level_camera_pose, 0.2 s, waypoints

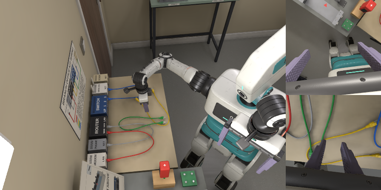R -21 1093 752, 11 99 1, -6 -1 100, 40. L 286 698 283, 0 100 0, -73 0 69, 128. Base. Camera 2075, -3 79 61, 100 4 0
R495773438511599501494499600040 L572674321500600500427500569128 B500500500

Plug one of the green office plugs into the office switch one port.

R507774433517598501495500600040
